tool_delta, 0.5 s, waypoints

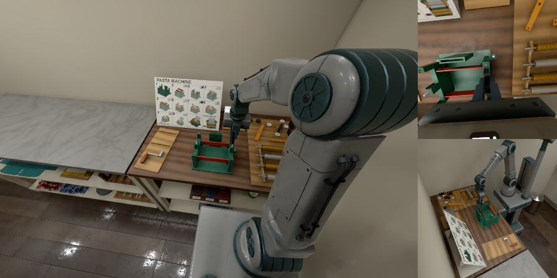R 118 495 451, 0 100 0, 99 0 -13, 11. Base. Camera 657, 0 75 66, 100 0 0

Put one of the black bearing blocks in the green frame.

R497500513499510501489 B500500500
